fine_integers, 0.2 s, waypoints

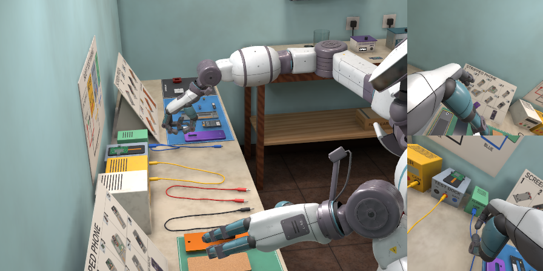R 839 -504 81, -3 4 -100, 99 12 -2, 5, tips 24 40 134, 26 76 135, 9 54 93. L 530 411 322, 52 -63 -57, -77 -64 0, 119, tips 21 14 152, 30 -130 154, 6 -130 154. Base. Camera 466 1207 891, 15 -89 -42, -99 -15 -3
83863,-50364,8146,-20453,-23163,-200,498,2434,3985,13350,2639,7646,13544,871,5399,9301,52958,41052,32219,22444,-10546,11706,11900,2138,1352,15194,2991,-12958,15360,577,-13010,15448,0,0,0

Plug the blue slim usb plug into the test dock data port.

82950,-50893,7948,-17032,-25556,-356,542,2442,3985,13351,2609,7650,13529,870,5416,9252,52973,41008,32153,22456,-10548,11700,11900,2134,1348,15194,2993,-12955,15362,576,-13005,15449,10,0,5
